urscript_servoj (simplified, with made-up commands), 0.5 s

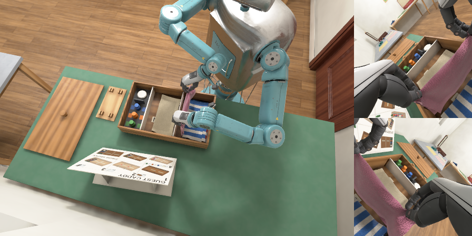R joints 107 -14 -98 99 74 -110 141, 377 82 193, 2 -1 -100, 86 -51 3, 0, tips 15 43 122, 23 56 124, 4 55 124. L joints 57 53 -38 111 78 -75 -7, 497 220 193, 2 -2 -100, -64 77 -3, 0, tips 19 -44 123, 16 -58 125, 4 -52 123. Torso joints 294. Base. Camera 640 513 1063, -14 -35 -93, -88 48 -4
right: servoj([1.8677, -0.2427, -1.7028, 1.7350, 1.2870, -1.9130, 2.4610])
right: rq_move(255)
right: set_thumb([0.015, 0.043, 0.122])
right: set_index([0.023, 0.056, 0.124])
right: set_middle([0.004, 0.055, 0.124])
left: servoj([0.9920, 0.9275, -0.6582, 1.9313, 1.3568, -1.3093, -0.1237])
left: rq_move(255)
left: set_thumb([0.019, -0.044, 0.123])
left: set_index([0.016, -0.058, 0.125])
left: set_middle([0.004, -0.052, 0.123])
set_torso([0.294])
set_base([0.000, 0.000, 0.0000])

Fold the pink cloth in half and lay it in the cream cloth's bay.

right: servoj([1.7998, -0.1660, -1.7324, 1.7562, 1.1809, -1.9090, 2.4126])
right: set_thumb([0.019, 0.066, 0.111])
right: set_index([0.020, 0.041, 0.117])
right: set_middle([0.005, 0.048, 0.121])
left: servoj([1.0082, 0.8314, -0.7066, 1.8350, 1.2926, -1.2798, -0.1557])
left: set_thumb([0.018, -0.067, 0.111])
left: set_index([0.019, -0.038, 0.117])
left: set_middle([0.004, -0.047, 0.120])
